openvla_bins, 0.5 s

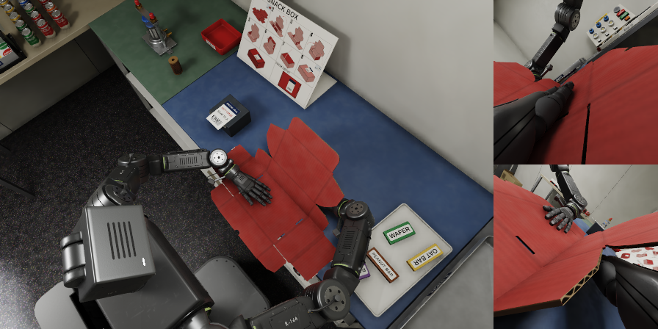R 251 142 1172, -7 26 96, -70 -70 14, 25, tips 42 87 65, 22 121 81, 4 129 86, -15 122 82, -34 103 71. L 22 129 1246, 40 68 61, -67 -24 70, 25, tips 46 -87 62, 23 -120 81, 4 -129 85, -14 -123 81, -33 -104 70. Base. Camera 1979, -12 -43 -90

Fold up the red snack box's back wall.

89 156 103 73 143 132 81 130 127 126 128 128 128 128 128 128 128 128 128 128 128 128 127 128 128 128 128 128 69 128 128 128 128 128 128 128 128 128 127 129 128 128 129 129 128 128 128
